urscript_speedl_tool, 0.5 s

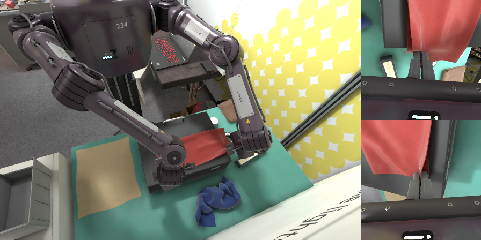R -33 709 241, -15 93 34, 34 37 -86, 2. L 265 705 360, -17 93 34, -33 -37 87, 2. Base. Camera 848, 5 82 58, 100 -6 0

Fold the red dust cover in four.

speedl(in_tool([-0.020, 0.006, -0.002, 0.00, 0.00, 0.00]), a=5) # right
rq_move(255) # right
speedl(in_tool([0.019, 0.002, 0.001, 0.00, 0.00, 0.00]), a=5) # left
rq_move(252) # left
set_base([0.000, 0.000, 0.000])
